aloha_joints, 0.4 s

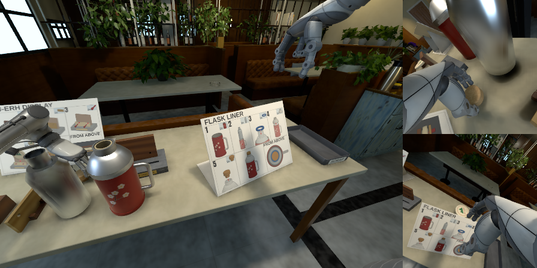R joints 99 99 -51 119 105 -89 52, 506 -366 442, 1 11 -99, 100 -1 1, 67, tips 11 6 134, 26 89 136, 6 89 135, -10 44 71. L joints 65 53 -47 62 113 -98 -87, 685 350 44, 0 0 -100, 34 94 0, 53, tips 13 -15 134, 26 -85 135, 7 -85 135, -11 -46 61. Torso joints 619. Base. Camera 141 -23 518, 81 -21 -55, -25 -97 0
[1.133, 0.933, -0.812, 1.089, 1.964, -1.712, -1.514, 0.51, 0.013, -0.015, 0.134, 0.026, -0.085, 0.135, 0.007, -0.085, 0.135, -0.011, -0.046, 0.061, 1.725, 1.724, -0.887, 2.072, 1.827, -1.551, 0.909, 0.65, 0.011, 0.006, 0.134, 0.026, 0.089, 0.136, 0.006, 0.089, 0.135, -0.010, 0.044, 0.071, 0.619, 0.000, 0.000, 0.000]

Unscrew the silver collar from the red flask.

[1.219, 0.919, -0.798, 1.043, 1.979, -1.857, -1.577, 0.65, 0.012, -0.009, 0.134, 0.026, -0.092, 0.135, 0.007, -0.093, 0.135, -0.011, -0.043, 0.071, 1.664, 1.673, -0.925, 2.278, 1.763, -1.349, 1.218, 0.39, 0.014, 0.023, 0.134, 0.026, 0.078, 0.136, 0.006, 0.079, 0.135, -0.010, 0.044, 0.071, 0.621, 0.000, 0.000, 0.000]
